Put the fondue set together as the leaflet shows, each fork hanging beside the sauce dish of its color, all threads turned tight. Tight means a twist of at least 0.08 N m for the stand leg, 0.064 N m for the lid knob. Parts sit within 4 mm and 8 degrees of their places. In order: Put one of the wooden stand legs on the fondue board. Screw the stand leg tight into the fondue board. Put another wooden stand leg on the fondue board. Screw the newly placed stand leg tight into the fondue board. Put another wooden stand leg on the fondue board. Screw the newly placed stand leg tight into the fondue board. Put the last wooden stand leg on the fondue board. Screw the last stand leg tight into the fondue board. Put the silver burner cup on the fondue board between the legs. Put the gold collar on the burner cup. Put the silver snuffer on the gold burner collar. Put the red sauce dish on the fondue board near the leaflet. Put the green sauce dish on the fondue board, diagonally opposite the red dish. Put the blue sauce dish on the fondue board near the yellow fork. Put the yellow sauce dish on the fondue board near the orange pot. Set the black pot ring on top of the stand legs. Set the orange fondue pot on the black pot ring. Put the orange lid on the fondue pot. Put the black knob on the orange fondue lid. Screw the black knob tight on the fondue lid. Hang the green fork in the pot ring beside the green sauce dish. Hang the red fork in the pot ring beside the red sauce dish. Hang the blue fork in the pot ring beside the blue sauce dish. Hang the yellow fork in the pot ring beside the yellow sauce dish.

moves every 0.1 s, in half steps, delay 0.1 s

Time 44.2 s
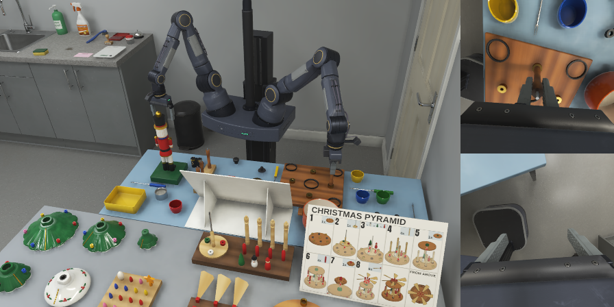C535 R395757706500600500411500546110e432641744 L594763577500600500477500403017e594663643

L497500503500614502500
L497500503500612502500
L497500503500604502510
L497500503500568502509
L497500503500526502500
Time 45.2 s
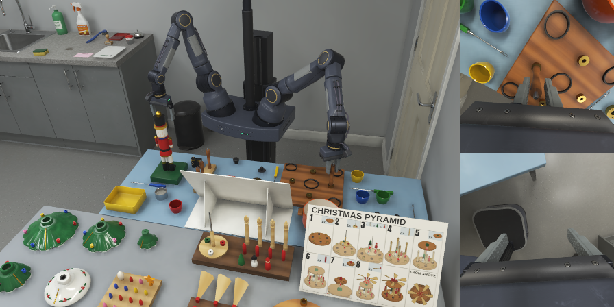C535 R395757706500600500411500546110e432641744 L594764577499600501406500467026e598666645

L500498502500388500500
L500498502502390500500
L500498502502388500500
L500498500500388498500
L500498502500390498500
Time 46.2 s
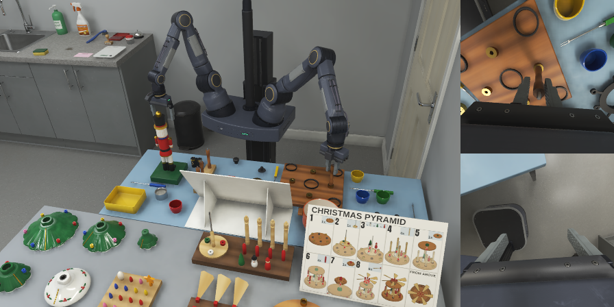C535 R395757706500600500411500546110e432641744 L594764577499600500576501435026e588661641

L500498502500388500500
L501498504500388498500
L500498502500388498500
L498498500500388500500
L500498502500388500500
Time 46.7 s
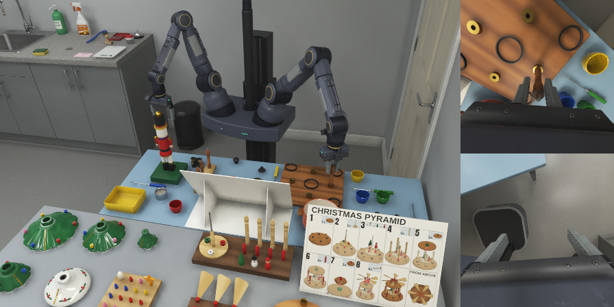C535 R395757706500600500411500546110e432641744 L594764577500600500594500534026e583659639

L501498504502388500500
L500498502500390500500e486498493
L500498502500388500500
L501498504500388500500
L498498502500390500500
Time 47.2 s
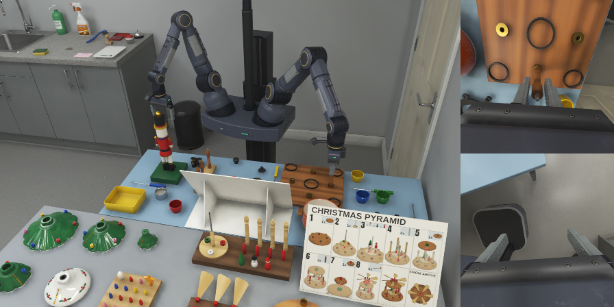C535 R395757706500600500411500546110e432641744 L594764577499600500526500596026e578658637

L500498502500388500500
L500498502502388500500
L500500500502388500500
L500500502500390498500e482500492
L500498502500388498500
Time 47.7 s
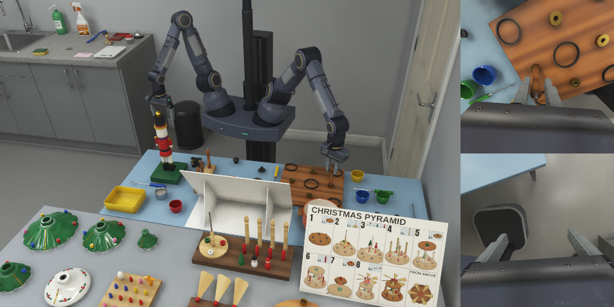C535 R395757706500600500411500546110e432641744 L594764577499600501423498563026e572657635

L500496502500388500500
L498498502500394500474
L500500502500432500500
hold
L500498502500498500500
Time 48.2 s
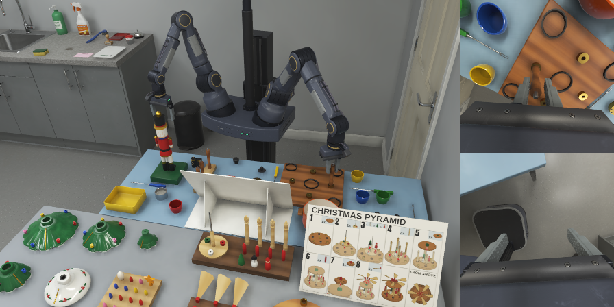C535 R395757706500600500411500546110e432641744 L594764577499600500403499477020e566657633

L496498501
hold
hold
L496498501500548500500
L496498501500594500500
L496498501500612500500
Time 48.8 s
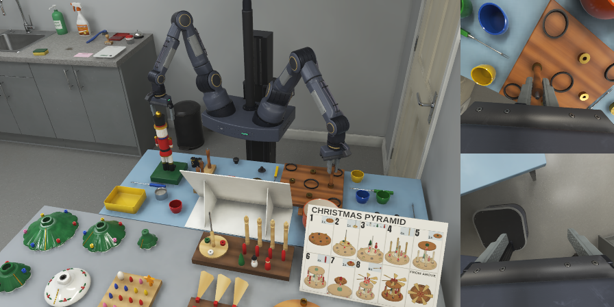C535 R395757706500600500411500546110e432641744 L594764577500600500401500489017e567657633

L496498501500616502500
L496498501498614502500
L494498501498612502500e529500512
L494498501500612502500
L494498501500616502500
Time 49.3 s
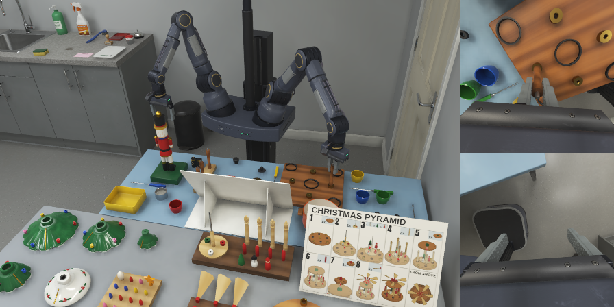C535 R395757706500600500411500546110e432641744 L594764577500600500440500580017e573657635

L492498502500614502500
L493498504500616502500
L493498504500616502500
L493498504501614504500
L495498503501614504500
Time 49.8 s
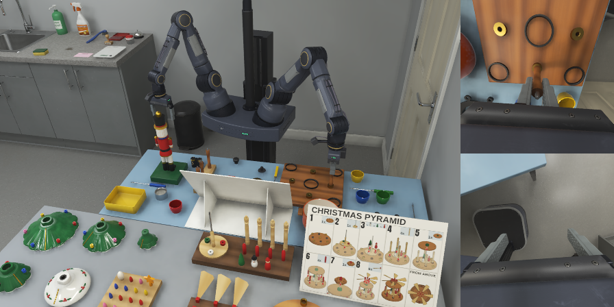C535 R395757706500600500411500546110e432641744 L594764577500600500541500591017e579658638

L495498505500616502500e527506510
L495498505500614502500
L495498505500616502500
L495498505500614502500
L497498505500616502500
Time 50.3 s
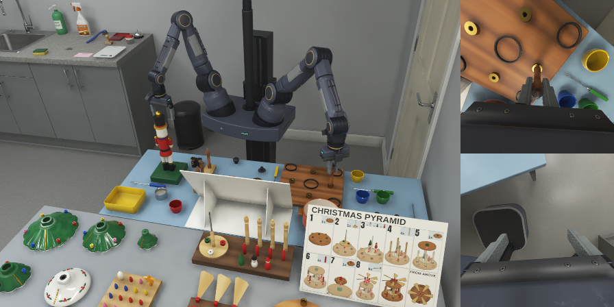C535 R395757706500600500411500546110e432641744 L594764577500600501599500510017e585660640

L497498505500614502500
L497498505500614502500
L497498505500614502500
L499498504500612502500
L499498504500612502500e527512510
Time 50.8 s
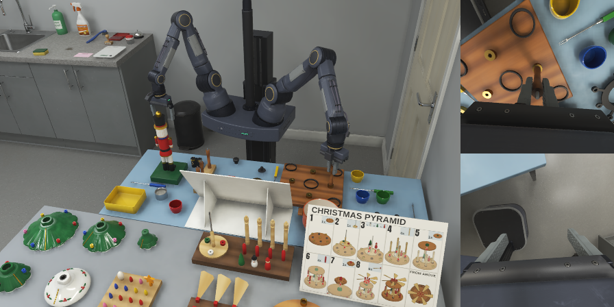C535 R395757706500600500411500546110e432641744 L594764577500600500557500418017e589661641

L499498504500612502500
L499498504500614502500
L498498502500612502500
L498498502500612502500
L498498502500612502500
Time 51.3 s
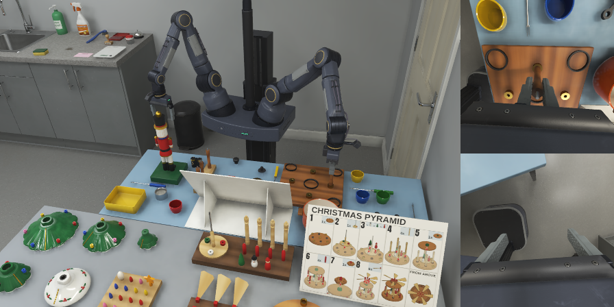C535 R395757706500600500411500546110e432641744 L594764577500600500456500410017e595664644

L498498502500614502500
L498498500500606502510
L498498500500566502509
L498498500500522502500
hold
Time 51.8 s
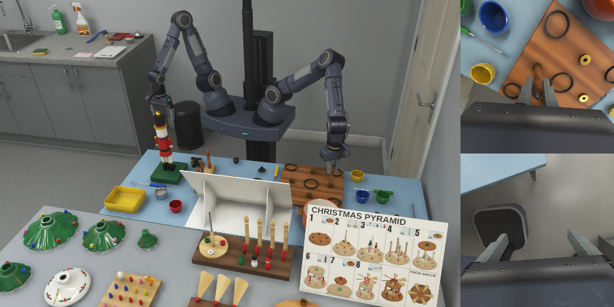C535 R395757706500600500411500546110e432641744 L594764577500600501403500477017e599667645

L500500502500492500500
L500500502500454500500
L498498502500412500500e489494498
L500496502500392500500
L500498502500390500500
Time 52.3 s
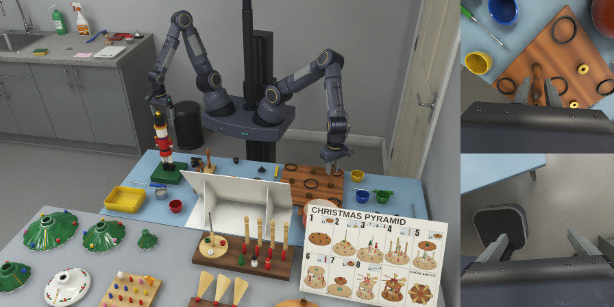C535 R395757706500600500411500546110e432641744 L593764577499600501414500449026e598666644

L500498502500388498500
L500498502502388498500
L500498502500390500500
L500498502500390500500
L498498502500390500500
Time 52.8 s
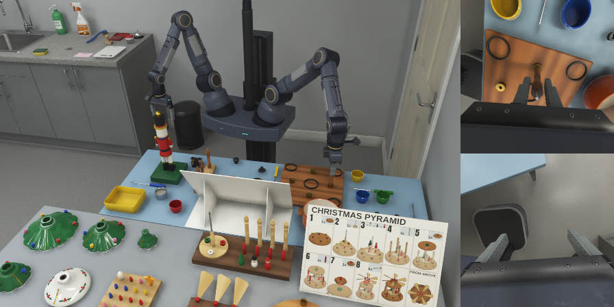C535 R395757706500600500411500546110e432641744 L594764577499600500503500400026e592663643

L498498502500388500500
L500498502502390500500e487494495
L500498502502388500500
L500498502502388500500
L500498502500390500500
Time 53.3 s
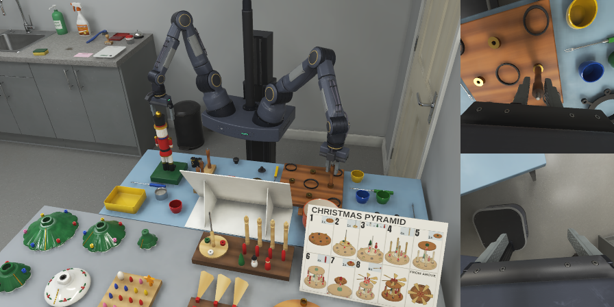C535 R395757706500600500411500546110e432641744 L594764577499600501583501444026e588661641

L500498502500390498500
L500498502502390498500
L500498502500390500500
L500498502500386500500
L500498502500388500500e487496495
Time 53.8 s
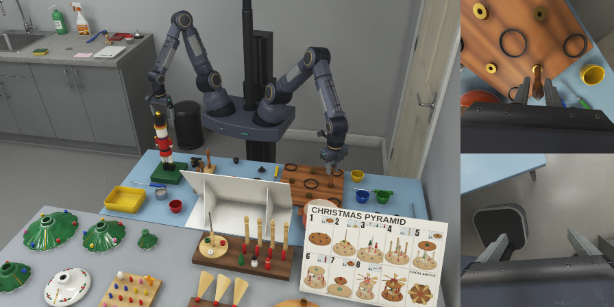C535 R395757706500600500411500546110e432641744 L594764577499600500585500553026e582659639

L498498502500388500500
L501498504500390500500
L500498502502388500500
L500498502502388500500
L498498502500386498500
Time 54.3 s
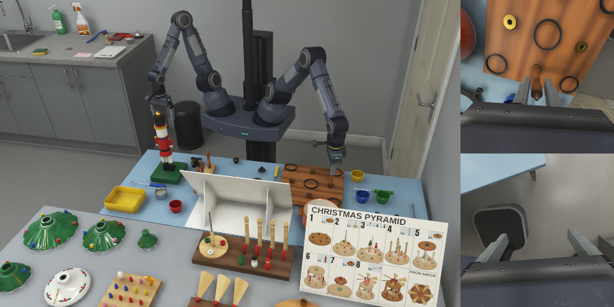C535 R395757706500600500411500546110e432641744 L594764577499600501496499600026e577658637

L498498502500390498500
L500498502500388500500
L502500502500388500500e484500491
L500500502500390500500
L500498502500388500500
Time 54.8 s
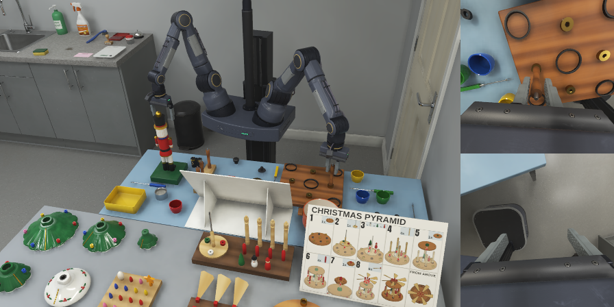C535 R395757706500600500411500546110e432641744 L594764577499600501411499545026e571657634

L500498502502398498474
L500498502502436498500
hold
hold
hold
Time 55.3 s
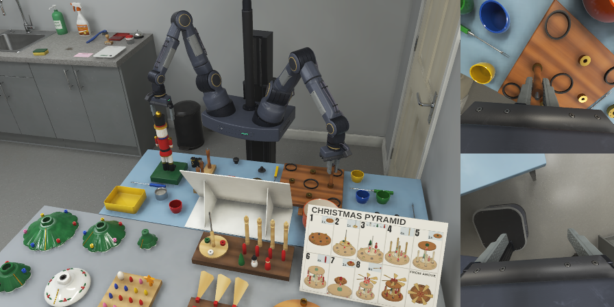C535 R395757706500600500411500546110e432641744 L594764577500600501403500475017e566657632

hold
L498498502498550502500
L498498502498598502500
L498498502498616502500
L498498502498618502500
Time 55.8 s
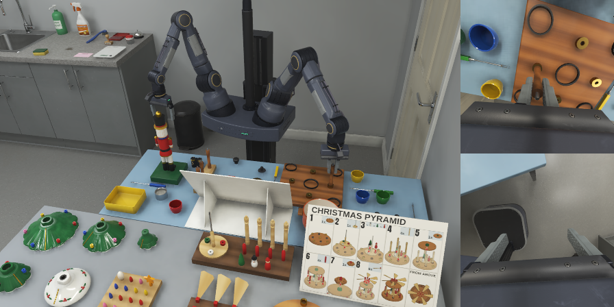C535 R395757706500600500411500546110e432641744 L594764577500600501403500522017e568657633

L497498503498618502500e532502513
L497498503500618502500
L497498503500618502500
L497498503500618502500
L497498503500616502500
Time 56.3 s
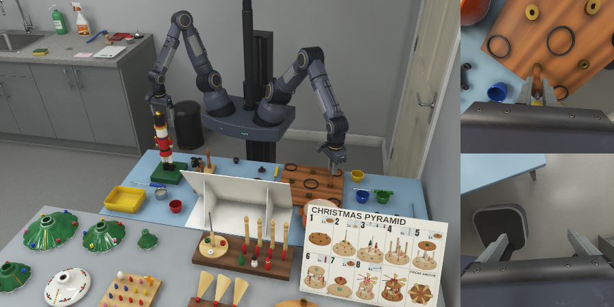C535 R395757706500600500411500546110e432641744 L594764577500600500477500597017e575658636

L497498503501618504500
L497498503501618504500
L497498503500620502500
L497498503500618502500e527506510
L497498505500618502500
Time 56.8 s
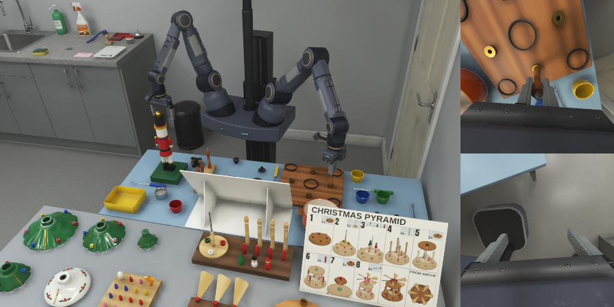C535 R395757706500600500411500546110e432641744 L594764577500600501577500564017e581659638

L497498505498618502500
L497498505498618502500
L497498505500620502500
L497498505500618502500
L497498505500618502500
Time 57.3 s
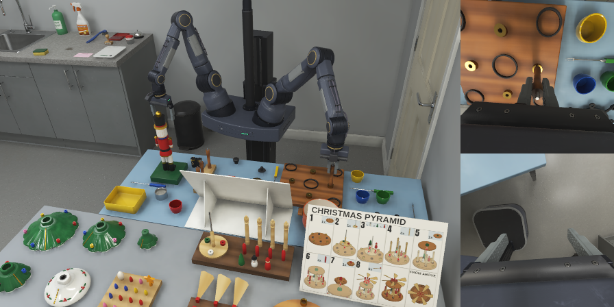C535 R395757706500600500411500546110e432641744 L594764577500600501591500458017e587660640

L497498505500618502500
L499498504500616502500e527512510
L499498504500618502500
L498498502500618502500
L498498502500614502500
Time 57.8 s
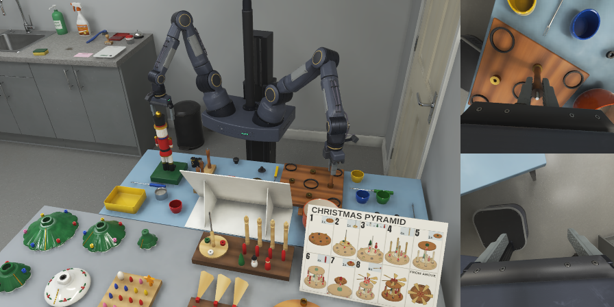C535 R395757706500600500411500546110e432641744 L594764577500600500503500400017e592663643

L498498502500594502500
L498498502500576502500
L498498502500562502500
L498498502500554502500
L498498502500546502500
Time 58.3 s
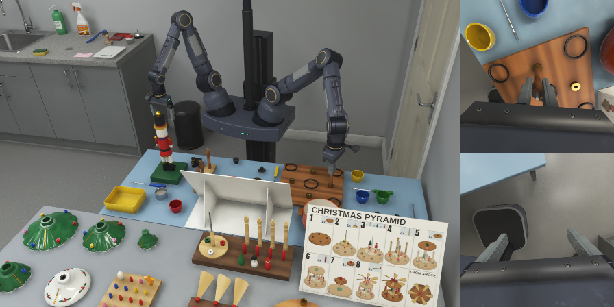C535 R395757706500600500411500546110e432641744 L594764577500600500432500427017e596665644

L498498502500540502500
L498498502500536502500
L498498502500534502500
L498498502500530500500
L498498502498528500500
